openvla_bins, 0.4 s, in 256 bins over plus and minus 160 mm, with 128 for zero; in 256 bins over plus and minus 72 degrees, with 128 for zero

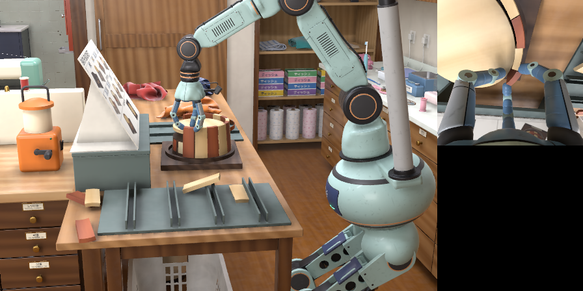R -90 -61 1858, -1 95 32, -32 30 -90, 29, tips 0 -17 141, 23 11 145, -24 6 144. Base. Camera 633, 0 -95 -30

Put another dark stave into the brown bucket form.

129 128 128 128 128 128 101 128 122 130 137 134 130 121 135 130 128 128 128
